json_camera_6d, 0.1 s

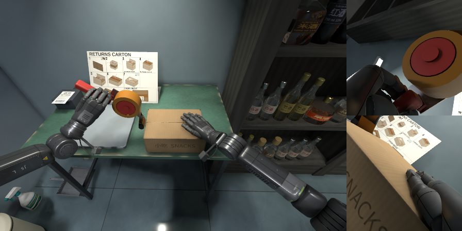R 92 95 704, -25 37 89, -48 -85 22, 28, tips 51 105 74, 27 143 97, 5 153 102, -17 145 98, -40 123 85. L -270 -74 593, 5 -66 75, -71 50 49, 15, tips 21 -32 124, 21 -63 125, 4 -61 125, -13 -60 120, -27 -57 108. Base. Head 3 41. Camera 1364, 0 -72 -69
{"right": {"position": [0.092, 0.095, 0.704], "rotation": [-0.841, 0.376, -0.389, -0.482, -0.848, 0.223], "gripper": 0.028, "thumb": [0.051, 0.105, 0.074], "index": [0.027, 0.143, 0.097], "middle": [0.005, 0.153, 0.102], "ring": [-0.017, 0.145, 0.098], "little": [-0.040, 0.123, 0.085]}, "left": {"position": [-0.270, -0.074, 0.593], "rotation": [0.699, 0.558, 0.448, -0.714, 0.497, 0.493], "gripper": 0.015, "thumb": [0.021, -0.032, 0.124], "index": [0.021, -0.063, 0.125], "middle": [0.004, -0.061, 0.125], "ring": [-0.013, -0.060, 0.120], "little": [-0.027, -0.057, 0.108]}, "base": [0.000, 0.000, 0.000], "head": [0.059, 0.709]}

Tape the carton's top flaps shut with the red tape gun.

{"right": {"position": [0.093, 0.106, 0.711], "rotation": [-0.841, 0.379, -0.385, -0.492, -0.833, 0.255], "gripper": 0.013, "thumb": [0.050, 0.105, 0.074], "index": [0.027, 0.139, 0.102], "middle": [0.006, 0.148, 0.108], "ring": [-0.018, 0.142, 0.101], "little": [-0.040, 0.123, 0.085]}, "left": {"position": [-0.289, -0.065, 0.601], "rotation": [0.772, 0.503, 0.390, -0.635, 0.579, 0.511], "gripper": 0.001, "thumb": [0.023, -0.071, 0.104], "index": [0.020, -0.044, 0.118], "middle": [0.005, -0.050, 0.121], "ring": [-0.012, -0.057, 0.119], "little": [-0.024, -0.054, 0.107]}, "base": [0.000, 0.000, 0.000], "head": [0.059, 0.709]}
